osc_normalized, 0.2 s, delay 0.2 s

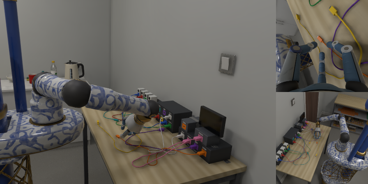R 410 -103 51, -20 67 -71, 19 -69 -70, 30, tips 0 -23 147, 20 11 147, -20 11 147. Base. Camera 59 -1050 547, 38 88 -27, 92 -39 4

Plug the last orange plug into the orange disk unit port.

[-0.044, 0.116, -0.044, 0.000, 0.000, 0.000, 0.57, 0.000, 0.000, 0.000, 0.000, 0.000, 0.000, 0.000, 0.000, 0.000, 0.000, 0.000, 0.000]
